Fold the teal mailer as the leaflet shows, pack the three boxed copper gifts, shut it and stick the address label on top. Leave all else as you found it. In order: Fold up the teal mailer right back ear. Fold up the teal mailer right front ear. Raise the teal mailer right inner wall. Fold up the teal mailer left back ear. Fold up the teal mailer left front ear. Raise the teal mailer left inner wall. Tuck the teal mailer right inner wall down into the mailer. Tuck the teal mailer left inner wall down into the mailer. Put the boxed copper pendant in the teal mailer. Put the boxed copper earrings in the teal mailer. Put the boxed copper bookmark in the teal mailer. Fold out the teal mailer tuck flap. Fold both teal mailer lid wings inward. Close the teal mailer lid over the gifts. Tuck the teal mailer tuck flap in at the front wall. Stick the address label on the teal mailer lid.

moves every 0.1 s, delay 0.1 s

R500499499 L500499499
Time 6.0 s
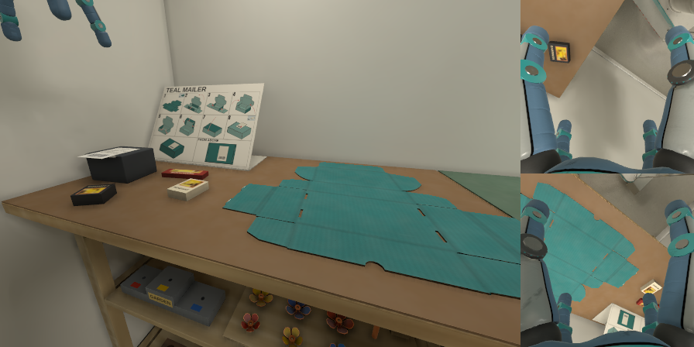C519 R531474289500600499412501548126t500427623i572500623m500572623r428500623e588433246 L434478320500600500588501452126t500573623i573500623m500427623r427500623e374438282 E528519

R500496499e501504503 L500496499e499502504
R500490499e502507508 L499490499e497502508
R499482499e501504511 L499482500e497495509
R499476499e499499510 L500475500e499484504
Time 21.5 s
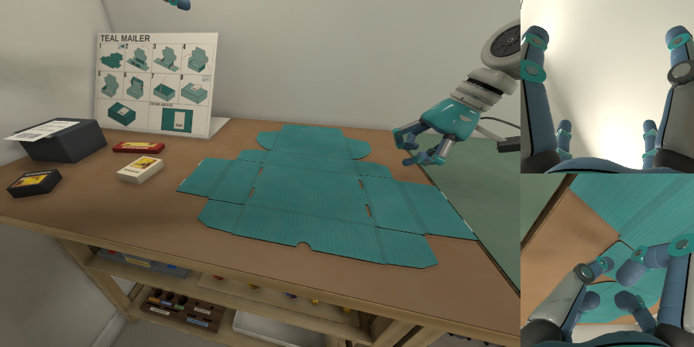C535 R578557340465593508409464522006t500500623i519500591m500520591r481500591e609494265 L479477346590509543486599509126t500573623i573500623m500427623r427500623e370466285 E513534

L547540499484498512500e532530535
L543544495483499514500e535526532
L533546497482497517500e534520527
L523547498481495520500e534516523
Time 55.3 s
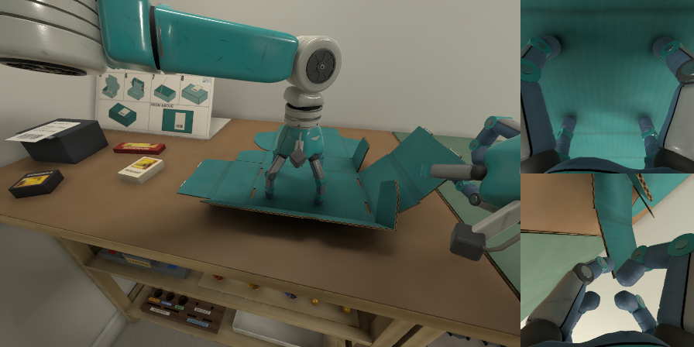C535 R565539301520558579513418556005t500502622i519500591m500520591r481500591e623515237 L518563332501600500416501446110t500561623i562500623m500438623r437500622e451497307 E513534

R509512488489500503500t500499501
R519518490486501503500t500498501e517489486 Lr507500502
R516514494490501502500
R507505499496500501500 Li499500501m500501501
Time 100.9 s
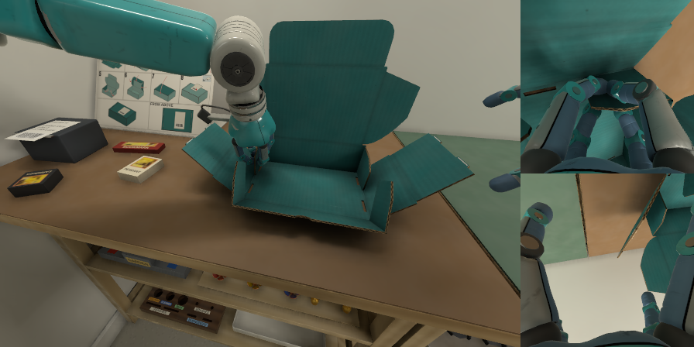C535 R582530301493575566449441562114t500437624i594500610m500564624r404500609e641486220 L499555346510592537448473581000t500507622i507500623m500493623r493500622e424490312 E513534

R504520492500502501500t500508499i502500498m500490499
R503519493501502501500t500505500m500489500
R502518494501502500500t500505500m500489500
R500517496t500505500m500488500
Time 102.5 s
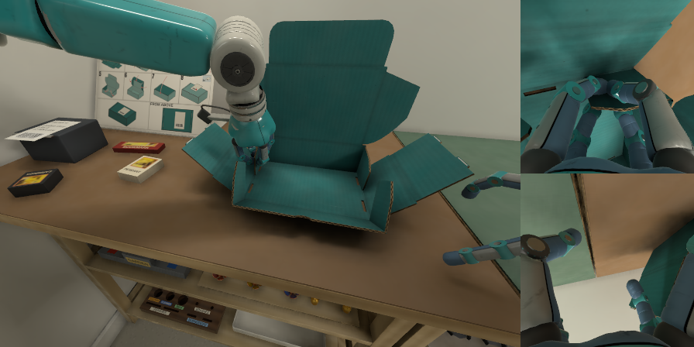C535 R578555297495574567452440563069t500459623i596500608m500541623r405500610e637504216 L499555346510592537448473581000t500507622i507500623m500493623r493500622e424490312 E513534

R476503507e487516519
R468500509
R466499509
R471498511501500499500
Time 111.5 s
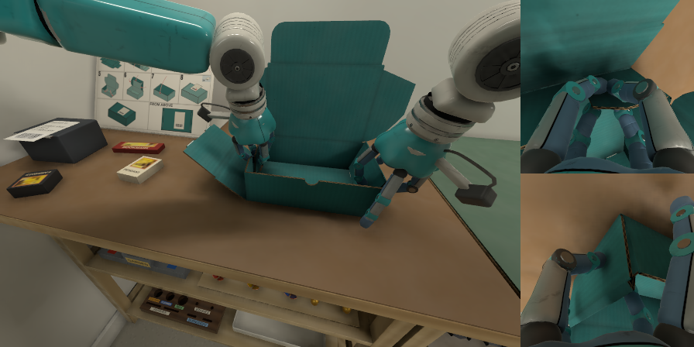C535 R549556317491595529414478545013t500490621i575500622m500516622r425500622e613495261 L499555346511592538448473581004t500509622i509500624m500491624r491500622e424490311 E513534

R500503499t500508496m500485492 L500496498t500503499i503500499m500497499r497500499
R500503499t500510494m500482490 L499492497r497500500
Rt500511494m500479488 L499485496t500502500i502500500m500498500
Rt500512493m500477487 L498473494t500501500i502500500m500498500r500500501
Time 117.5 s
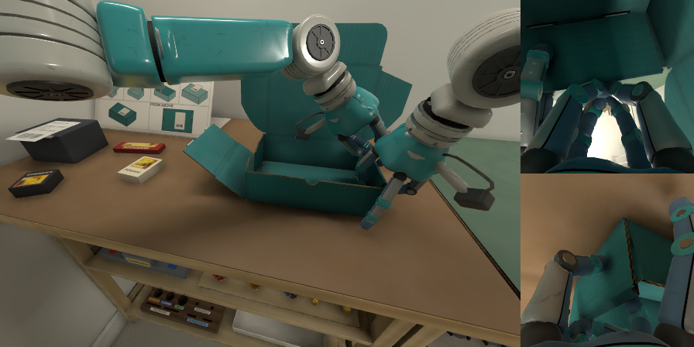C535 R550557318491595529414478545005t500493619i575500622m500511621r425500622e614496262 L553544333569572498466535587000t500506623i503500622m500494624r495500624e451502305 E513534

L498521501
hold
L498522501
hold
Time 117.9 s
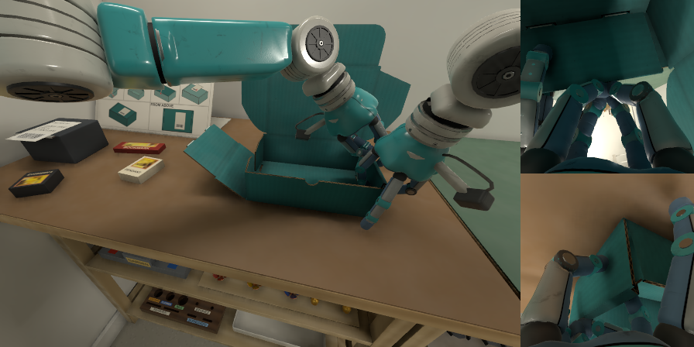C535 R550557318491595529414478545005t500493619i575500622m500511621r425500622e614496262 L553544333570572498467535587000t500506623i503500622m500494624r495500624e451502305 E513534

hold
hold
hold
R499499500
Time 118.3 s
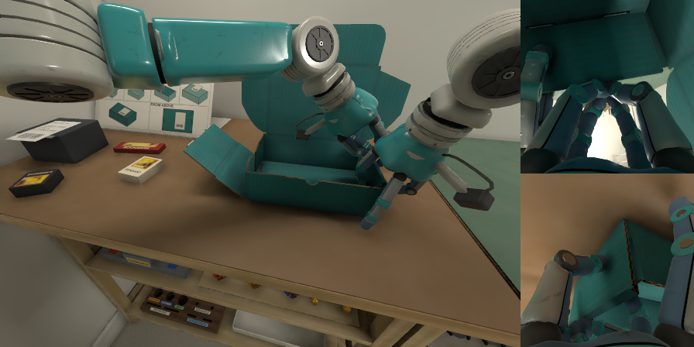C535 R550557318491595529414478545005t500493619i575500622m500511621r425500622e614496262 L553544333570572498467535587000t500506623i503500622m500494624r495500624e451502305 E513534

R500498499500500500500
R500498500
R500498501
R501497503
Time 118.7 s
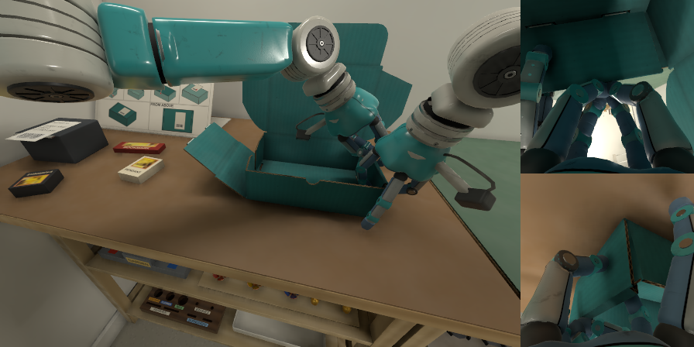C535 R550557318492595529413479545005t500494619i575500622m500511621r425500622e614495262 L554544333570572498467535587000t500506623i503500622m500494624r495500624e451502305 E513534

R501498505
R501498507t500510494m500480486
R502497508
R503497510
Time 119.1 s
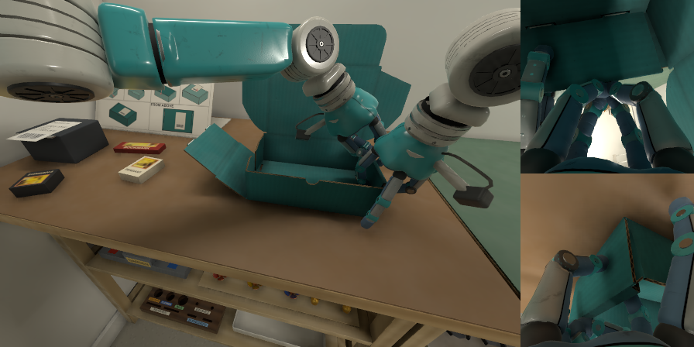C535 R550557319491596528413479545005t500493619i575500622m500511621r425500622e613495262 L554544333570572498467535588000t500506623i503500622m500494624r495500624e451502305 E513534

R503498511t500510495m500481487
R503497511
R503497511m500482488
Rt500510494m500484489 L498522500
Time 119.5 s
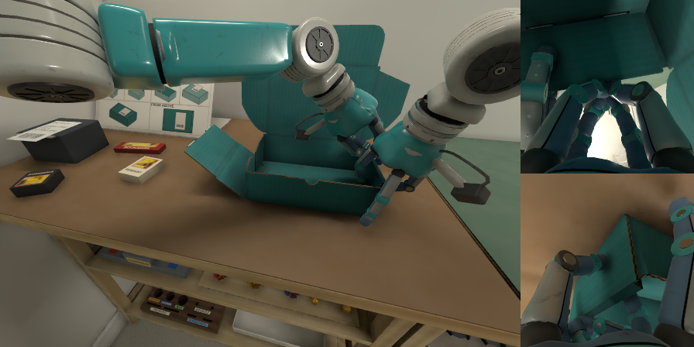C535 R550557320491596528413479545005t500492621i575500622m500510620r425500622e613495263 L553544334570572498467535588000t500506623i503500622m500494624r495500624e451502305 E513534

Rt500509494m500486491
Rt500509495m500488492
Rt500508495m500489493
Rt500509495
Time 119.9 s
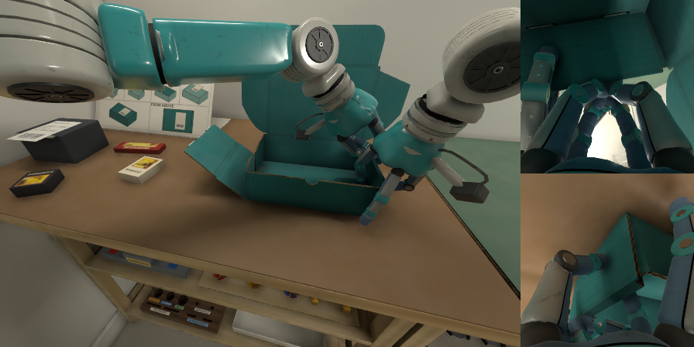C535 R550557320491596528413479545006t500492621i575500622m500510620r425500622e613495263 L553544334570572498467535588000t500506623i503500622m500494624r495500624e451502305 E513534

Rm500489494
L498523500
R503499507 L498524500
L498525500
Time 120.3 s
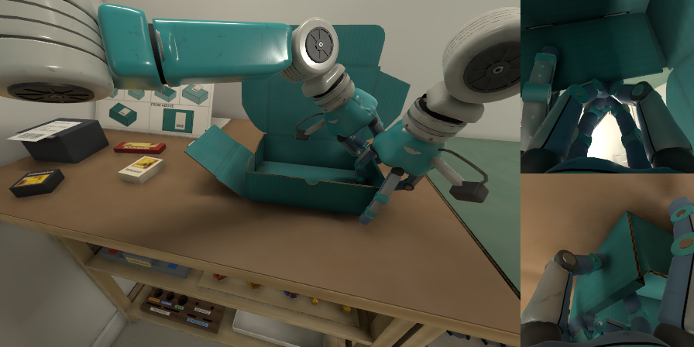C535 R550557320491595528413479545006t500492621i575500622m500510621r425500622e613495263 L553545334570571498467535588000t500506623i503500622m500494624r495500624e451502305 E513534

L497526500
Rm500490495 L497527500
hold
hold
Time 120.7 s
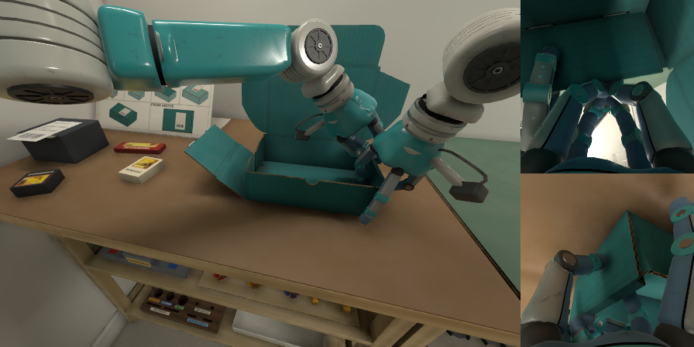C535 R550557320491595528413479545006t500492621i575500622m500511621r425500622e613495263 L553545334570571498467535588000t500505623i503500622m500494624r495500624e451503305 E513534

Rm500491495
Rt500508495m500492495
Rt500507496m500493496
hold
R503499506t500506497m500495497
R503499505t500502499m500498499
R502499504t500499500m500501500
Rt500498500m500501500
hold
R502501504500500500500
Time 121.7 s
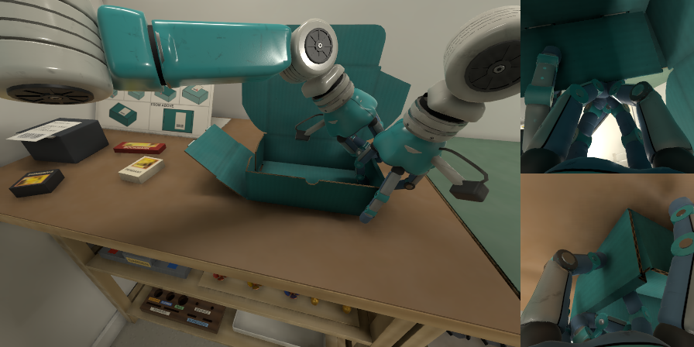C535 R551556321491595529413478545010t500490621i575500622m500513622r425500622e613495263 L554545334570571498467535588000t500505622i503500622m500494624r495500624e451503305 E513534

R502501505
R502500506
R502500506m500499499
hold
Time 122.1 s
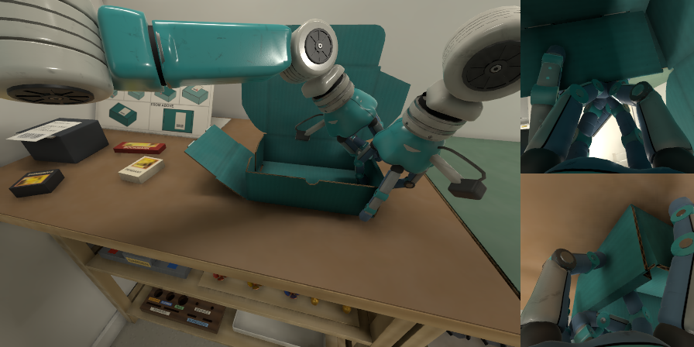C535 R551556322491595529413478545011t500490621i575500622m500513622r425500622e613495263 L554545334570571498467535588000t500505622i503500622m500494624r495500624e451503305 E513534

R502501504
hold
hold
Rm500498499
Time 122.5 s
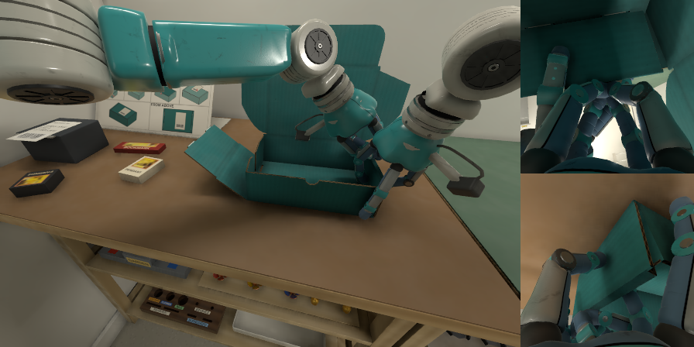C535 R551556322491595530413478545011t500490621i576500622m500513621r425500622e613495263 L554545334570571498467535588000t500505622i503500622m500494624r495500624e451503305 E513534

R501501502
hold
hold
R502501504i499500501
R502501505m500497499
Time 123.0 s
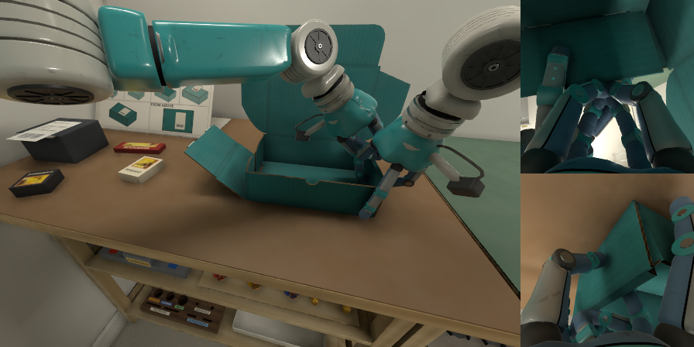C535 R551556322491595529413478545011t500490621i576500621m500513621r425500622e613495263 L554545334570571498467535588000t500505622i503500622m500494624r495500624e451503305 E513534

R502501506i498500501
R502501508
R503501509
R503500509
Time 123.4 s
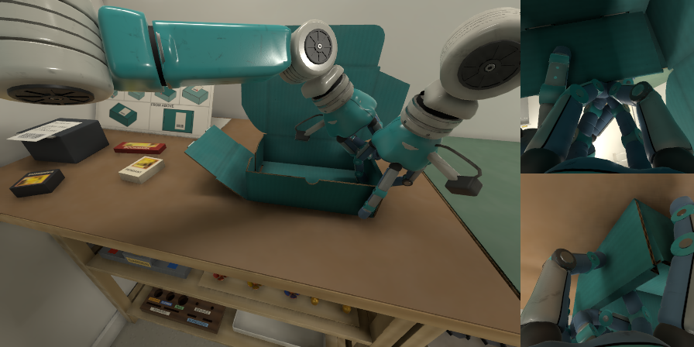C535 R551556323491595530413478544009t500489621i576500622m500512621r425500622e612495264 L553545334570571498467535588000t500505622i503500622m500494624r495500624e451503305 E513534

Ri498500501
hold
R504501508m500500499
hold
hold
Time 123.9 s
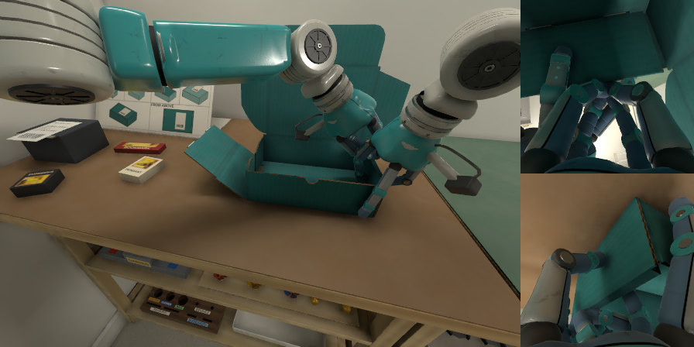C535 R551557323491595530413478543009t500489621i575500622m500512621r425500622e612495263 L553545334570571497468535588000t500505622i503500622m500494624r495500624e451503305 E513534

R503501506t500501502i521500487m500505502r479500487
R502504502
R502506501
R501507501t500504501i507500494
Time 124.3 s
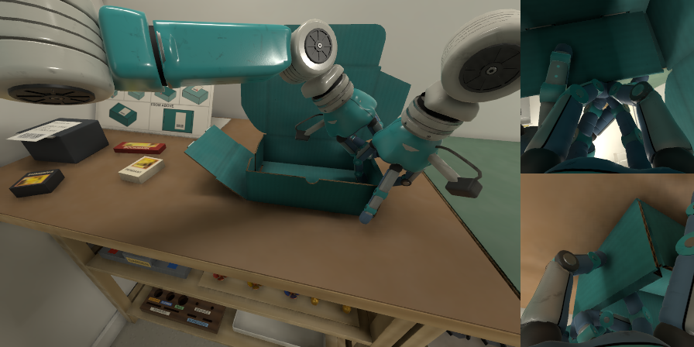C535 R551557323491595531413478544012t500490623i594500610m500515622r405500610e613495263 L554545334570571498468535588000t500505622i503500622m500494624r495500624e451503305 E513534

R501508501t500504500m500502501 Lt500475481
Rt500503500r499500499
Rt500508494i500500499m500488494r501500500
Rt500517487i498500501m500474484r503500503
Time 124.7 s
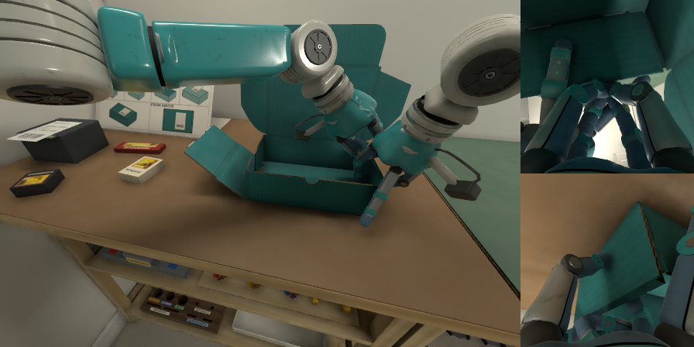C535 R552558323491595530413478545009t500493623i594500611m500515622r405500610e613496263 L553545334571571498467535588000t500505622i503500622m500494624r495500624e451503305 E513534

Rt500523481i496500503m500467475r505500504
Rt500521483i495500504m500470476r506500504
R499506501i496500503m500470476r506500504
Ri497500502r506500504
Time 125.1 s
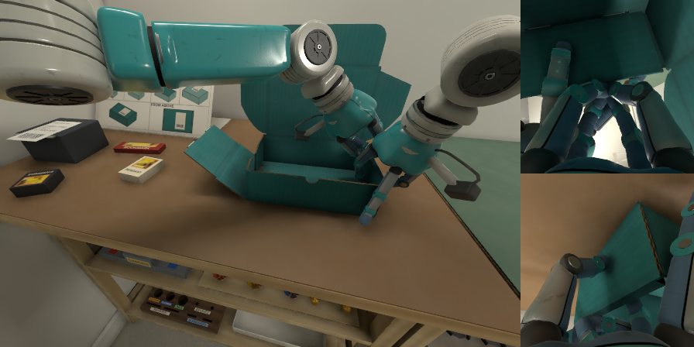C535 R552558323491595530414477545004t500495621i588500616m500513621r413500615e613496263 L553545334571571498467534588000t500505622i503500622m500494624r495500624e451503305 E513534

Ri497500502r506500504
Rr506500503
Rr506500503
R500507501r505500503 L492514500497498504500t500480485i472500476m500531473r531500472
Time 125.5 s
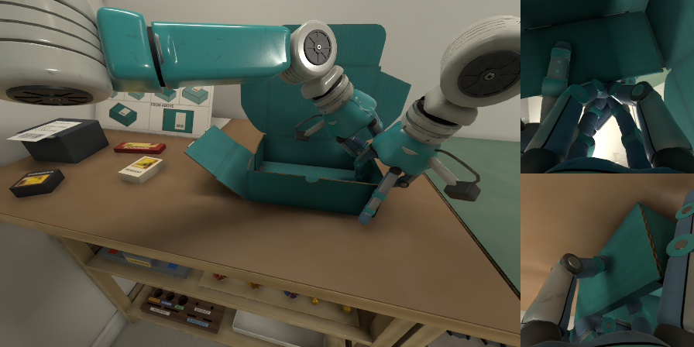C535 R552558323491595530414477545004t500495621i585500617m500513621r419500619e613496263 L553545334571571498467534588000t500505622i503500622m500494624r495500624e451503305 E513534

Rr505500503 L484491501496496504500t500503498i497500495m500506493r507500492
R500507501 L470476503491492504500t500531502i530500503m500473501r474500501
Rt500519486 L457471504486485502500t500541501i543500502m500460500r454500500
R501507499 L452478503483481503500
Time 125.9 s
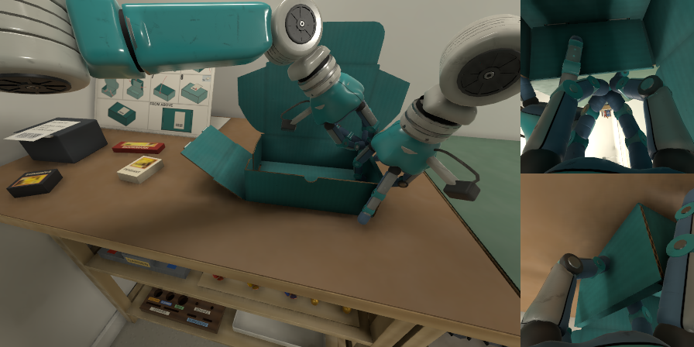C535 R551558323491595530413478545004t500496620i585500618m500513621r423500622e612496262 L541537334568573498455543578039t500530625i522500624m500477624r478500624e438500308 E513534

L449482503481481504500t500522499i529500499m500471499
L449482504481481504500t500510499i515500498r487500498e456490502
L450482504481480504500t500505499m500492499e457488500
L450485505481480504500
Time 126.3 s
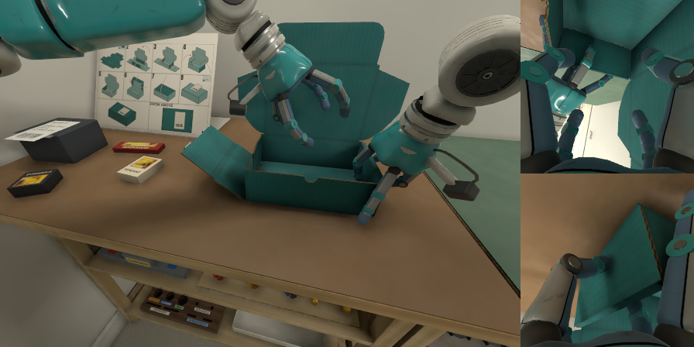C535 R551558323491595530413478545004t500496620i585500618m500513621r424500622e612496262 L519529336564577497433558547088t500551624i550500624m500450624r449500623e419496309 E513534

L449489506482481504500
L449493508482481504500
L450497510481481504500
L449499512481481504500
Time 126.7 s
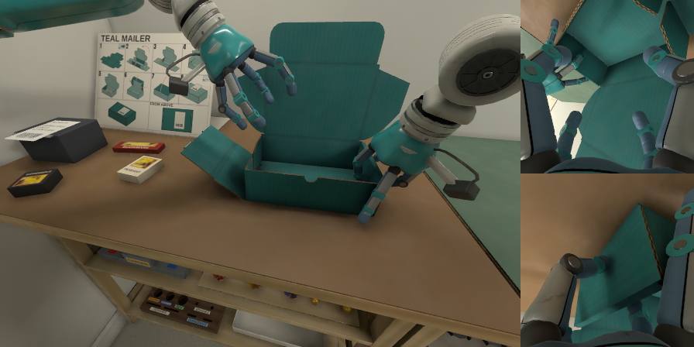C535 R551558323491595530413478545004t500496621i585500618m500513621r424500622e612496262 L496526339561579494421561508090t500552623i552500623m500449623r448500623e402493306 E513534

L450500512482481504500
L450500512482481504500
L449501512482481504500e474492487
L449506512482481504500e477492488
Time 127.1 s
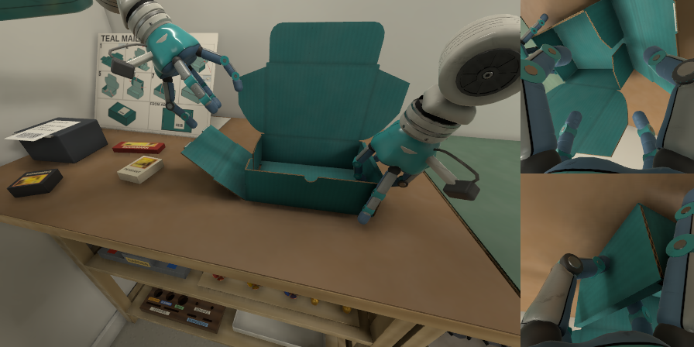C535 R551558323491595530413478545004t500496621i585500618m500513621r424500622e612496262 L474526344559580489422553468090t500552623i552500623m500448623r448500623e390490300 E513534

L450513512483481503500e480496488
R501508499 L459528509487486502500
L473546505493493502500
R501507499 L486544502497498501500
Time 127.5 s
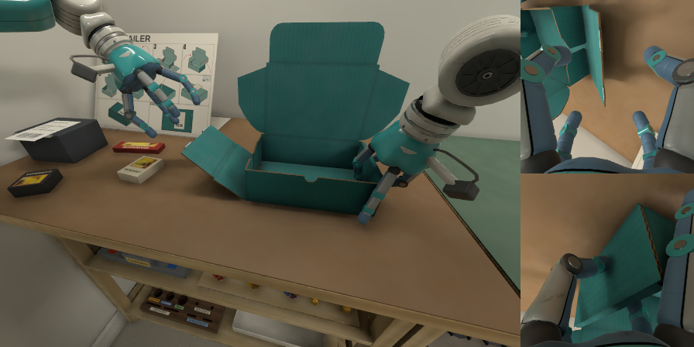C535 R551558323491595530413478545004t500496621i585500618m500513621r424500622e612496262 L456539348559580486429542443090t500552623i552500623m500448623r448500623e384493296 E513534

L495523501
Rt500519486m500469475 L500505501
R501508499
hold
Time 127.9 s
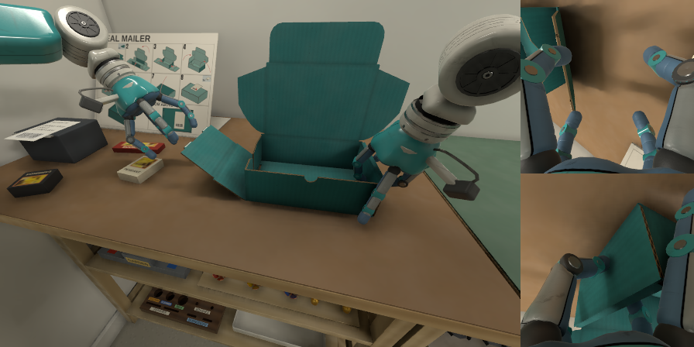C535 R551558323491595530413478545004t500495621i585500618m500513621r424500622e612496262 L454545348559580486429542443090t500552623i552500623m500448623r448500623e385496295 E513534

hold
hold
L501498500
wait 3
L505513498500499499500
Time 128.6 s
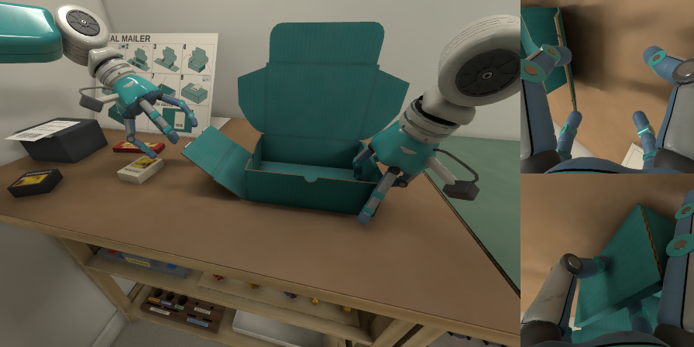C535 R551558323491595530413478545004t500495621i585500618m500513621r424500622e612496262 L455544348558580486429542443090t500552623i552500623m500448623r448500623e385496295 E513534

L512525496501498498500
L520517495500499494500
L527500495499499491500
R501507499 L530489494498499489500
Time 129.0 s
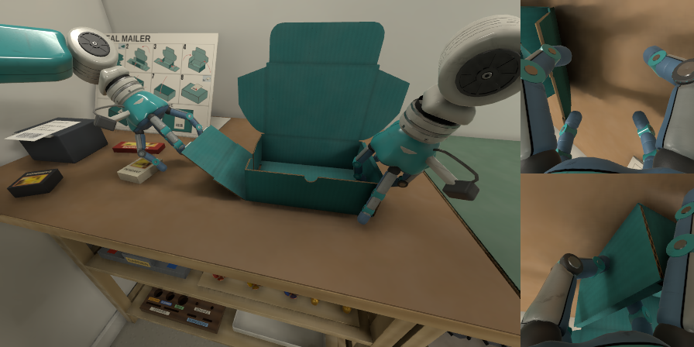C535 R551558323491595530413478545004t500495621i585500618m500513621r424500622e612496262 L463550346565575487434547441090t500552623i552500623m500449623r448500623e387502294 E513534

L532484494497500488500
L533484494497500488500e510507503
L533486494498500489500
L535491493498500490500
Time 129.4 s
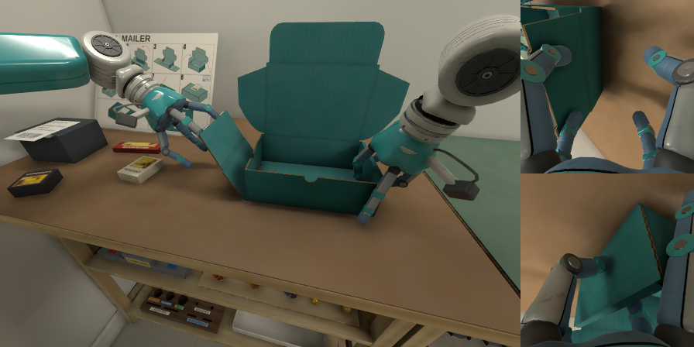C535 R551558323491595530413478545004t500495621i585500618m500513621r424500622e612496262 L475545343576563485442555439090t500552623i551500623m500449623r448500623e391505295 E513534

L536497493498500491500
Rt500518487 L535500493499500494500
L532501494m500499500
L526502496501500507500
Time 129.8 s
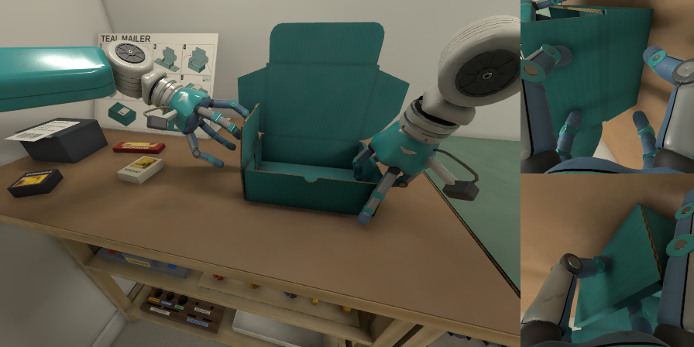C535 R551558323491595530413478545004t500495621i585500618m500512621r424500622e612496262 L491543340582554483448559438090t500552623i551500623m500449623r448500623e399511296 E513534

L518504498503500515500
L514506499505500518500
L512508500506499518500
L509510501506498518500e515480515
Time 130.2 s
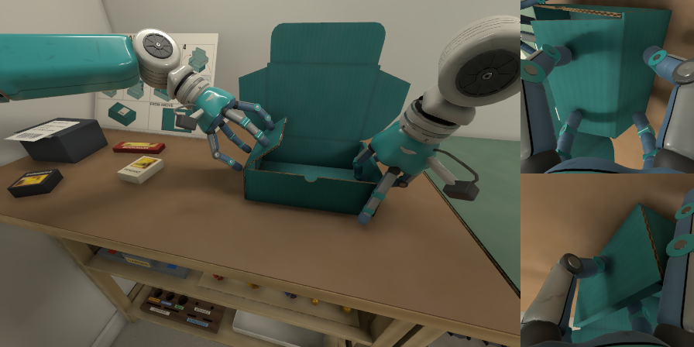C535 R551558323491595530413478545004t500495621i585500618m500512620r424500622e612496262 L499546339568573488436550441090t500552623i552500623m500448623r448500623e405504303 E513534

L507510502506497517500
L504506502504498511500
hold
Li498500500
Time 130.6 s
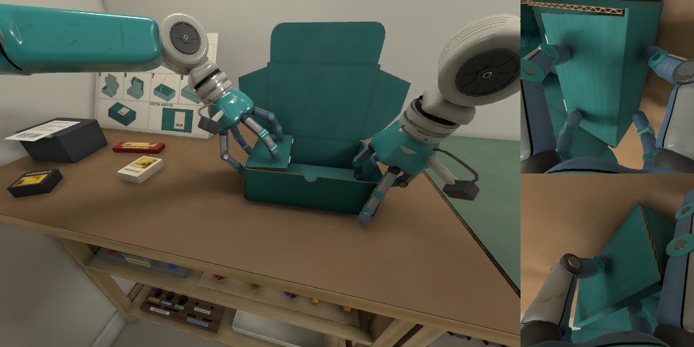C535 R551558323491595530413478545004t500495621i585500618m500512620r424500622e612496262 L500549340556583494430542442090t500552623i553500623m500448623r448500623e409499306 E513534

hold
Lt500496500i495500500m500504500r504500500
L499501501500500498500t500488500i487500500m500512500r512500500
L499503501501499497500m500512500r512500500
L499505502503498500500i487500500m500512500r512500500
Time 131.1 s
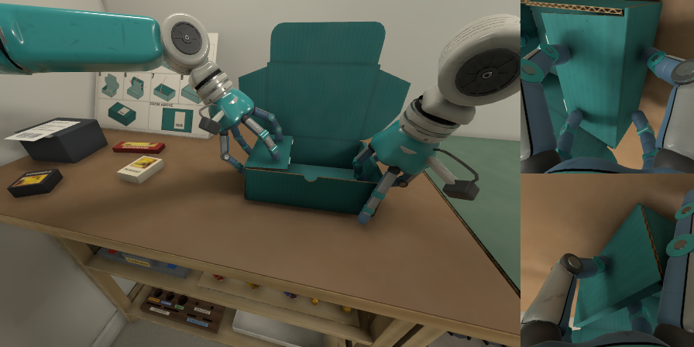C535 R551558323491595530413478545004t500495621i585500618m500512620r424500622e612496263 L500549340557582494431544442077t500545623i550500623m500454623r455500623e408500305 E513534

L500506502504498503500t500507500i488500500m500512500r512500500
L501507502504498505500t500509500i488500500m500512500r512500500
L501508501505498505500i488500500m500498500r506500500
L501507501505498505500t500490499i493500499m500507498r507500498
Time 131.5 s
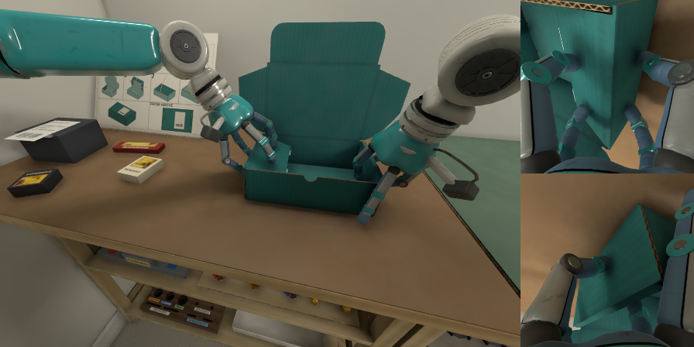C535 R551558323491595530413478545004t500495621i585500618m500512620r424500622e612496263 L500552341554584501431544442071t500549623i540500623m500465624r465500623e409499306 E513534

L500507501505498505500m500507498r507500498
L500505502506498505500t500489499m500508498
L500504502506498506500
L500504502505497506500m500504499
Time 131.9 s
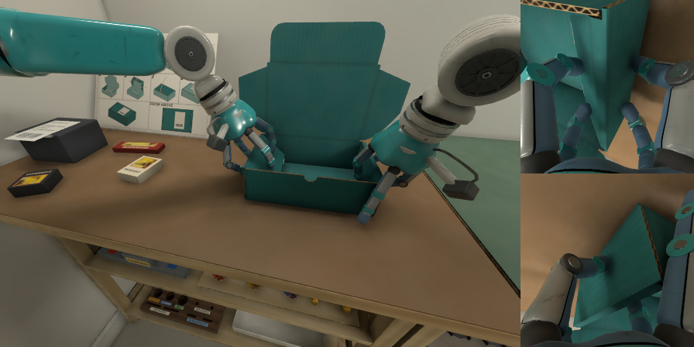C535 R551558323491595530413478545004t500495621i585500618m500512620r424500622e612496263 L500554342546588511430544444056t500538622i536500623m500468622r471500622e410498307 E513534

L499505502505497506500t500499500i496500499m500505499r503500499
L499505502506498506500t500495499i491500498m500509498r507500498
L499504502506499505500t500492499i489500498m500512498r510500498
L499504502506498506500t500491499i488500498m500513498r510500498
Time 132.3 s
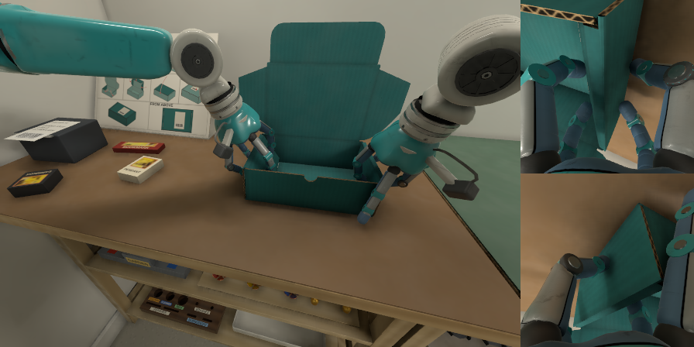C535 R551558323491595530413478545004t500495621i585500618m500512620r424500622e612496263 L500555342540590519428543445050t500535622i532500622m500472621r474500621e412497307 E513534

Rm500469474 L499503502506498507500t500492498i488500497m500513496r511500497
L499502502506498507500t500492498i488500497m500514496r512500496
L499502502506499506500t500492498i489500497m500515495r513500496
L499502502506499507500t500493499i489500497m500516495r514500495
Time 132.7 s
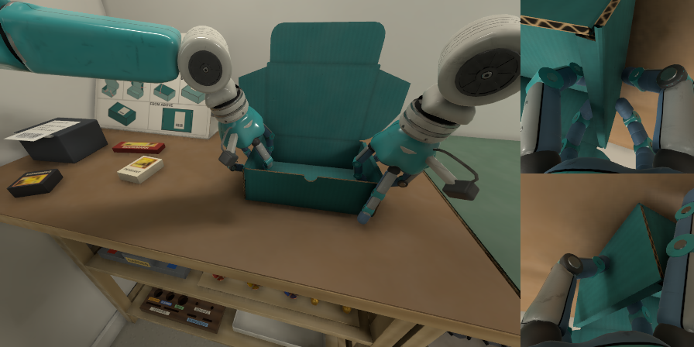C535 R551558323491595530413478545004t500495621i585500618m500512620r424500622e612496263 L499556343531591529426542447034t500525620i524500620m500477621r479500621e414496308 E513534

L498502503506499507500i487500495m500517493r515500493
L497503504507499507500t500494498i486500495m500517492r516500492
R501508499 L497503504507499508500t500493497i485500494m500518491r517500491
L497503504506499508500t500493497i484500494m500519491r518500491
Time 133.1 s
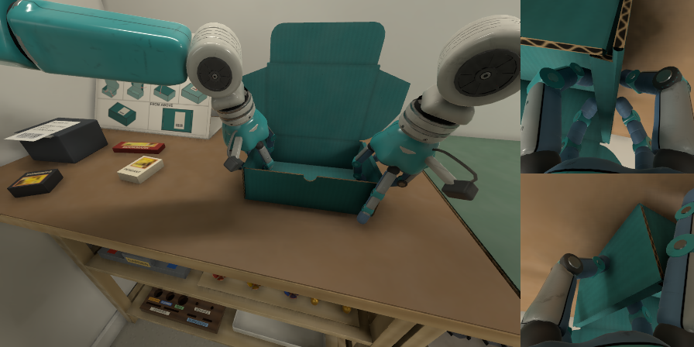C535 R551558323491595530413478545004t500495621i585500618m500512620r424500622e612496263 L499556344523590538423540450030t500523620i524500620m500479621r480500621e418496309 E513534

L496502504506499507500t500492497i483500493r519500490
L495501504506499507500t500491496i481500492m500520490r520500489
L495500504506500508500i480500491m500521489r522500488
L495500504505500507500t500490495i479500490m500522488r523500487e507495502
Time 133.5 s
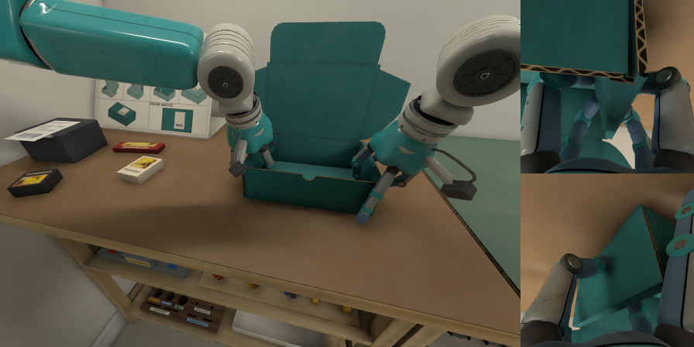C535 R551558323491595530413477545004t500496620i585500618m500513620r424500622e612496263 L499556344515588545421538453028t500522620i524500621m500481621r480500622e421495310 E513534

Rt500517488 L495500504504500505500t500489495i478500489m500522487r524500486
L495500503t500490495i478500489m500523487r524500485
L496500502501499503500t500491495i478500488m500523486r523500484
Lt500492496r523500485
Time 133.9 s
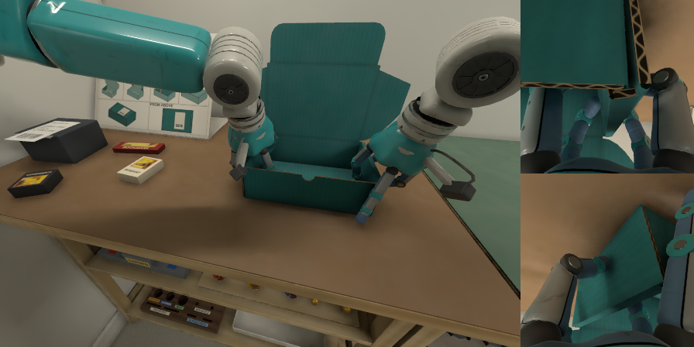C535 R551558323491595530413477545004t500496620i585500618m500513620r424500622e612496263 L498556345512587548419536454018t500516618i516500618m500485619r485500620e422494310 E513534

Li487500493m500519488r520500486
Li486500492m500520487r521500485
Lt500494497i485500491m500521486r522500484
Li484500490m500522485
